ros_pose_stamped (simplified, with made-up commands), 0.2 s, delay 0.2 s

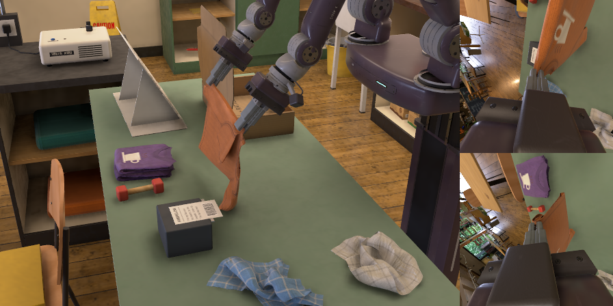R 550 -147 270, 64 6 -77, -77 3 -64, 3. L 554 151 269, 64 -4 -77, -77 -1 -64, 3. Base. Camera 894 1276 815, -23 -85 -47, -96 27 -1
right_pose: {position: {x: 0.5503, y: -0.1473, z: 0.2697}, orientation: {x: -0.663, y: 0.666, z: -0.217, w: 0.264}}
right_gripper: {position: 0.0033}
left_pose: {position: {x: 0.5538, y: 0.1506, z: 0.2689}, orientation: {x: -0.665, y: 0.665, z: -0.256, w: 0.225}}
left_gripper: {position: 0.0033}
base: {forward: 0.0000, left: 0.0000, turn_left: 0.000}

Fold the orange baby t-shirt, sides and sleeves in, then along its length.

right_pose: {position: {x: 0.5090, y: -0.1480, z: 0.2389}, orientation: {x: -0.655, y: 0.659, z: -0.232, w: 0.289}}
right_gripper: {position: 0.0023}
left_pose: {position: {x: 0.5126, y: 0.1509, z: 0.2378}, orientation: {x: -0.657, y: 0.656, z: -0.280, w: 0.244}}
left_gripper: {position: 0.0006}
base: {forward: 0.0000, left: 0.0001, turn_left: 0.000}
